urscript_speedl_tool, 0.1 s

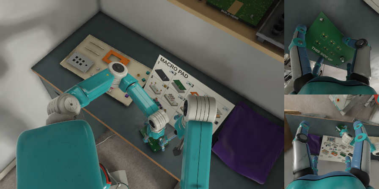R 163 772 268, 0 100 0, -26 0 97, 126, tips 0 -73 123, 72 0 123, 0 72 123, -72 0 123. L 108 1217 430, -1 100 0, 84 1 53, 73, tips 0 43 123, 79 0 120, 0 -43 122, -79 0 120. Base. Camera 1245, 3 88 48, 100 -4 0

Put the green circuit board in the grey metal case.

speedl(in_tool([0.000, 0.000, 0.000, 0.00, 0.00, 0.00]), a=5) # right
rq_move(0) # right
set_thumb([0.000, 0.000, 0.000]) # right
set_index([0.000, 0.000, 0.000]) # right
set_middle([0.000, 0.000, 0.000]) # right
set_ring([0.000, 0.000, 0.000]) # right
speedl(in_tool([0.000, 0.000, 0.000, 0.00, 0.00, 0.00]), a=5) # left
rq_move(137) # left
set_thumb([0.000, 0.035, 0.010]) # left
set_index([0.000, 0.000, 0.000]) # left
set_middle([0.000, -0.045, 0.010]) # left
set_ring([0.000, 0.000, 0.000]) # left
set_base([0.000, 0.000, 0.00])
